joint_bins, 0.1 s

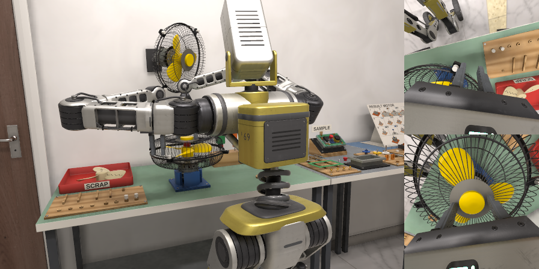R joints 121 -5 -112 77 -53 77 -66, 409 87 215, 1 -1 -100, 67 75 0, 70. L joints 100 71 -85 137 103 -97 36, 290 242 187, 0 0 -100, 52 85 0, 26. Torso joints 378. Base. Camera -711 476 407, 91 -37 -16, -38 -92 -4

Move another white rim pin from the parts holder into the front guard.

130 129 130 127 129 132 127 162 123 137 125 125 121 131 130 61 128 128 128 128
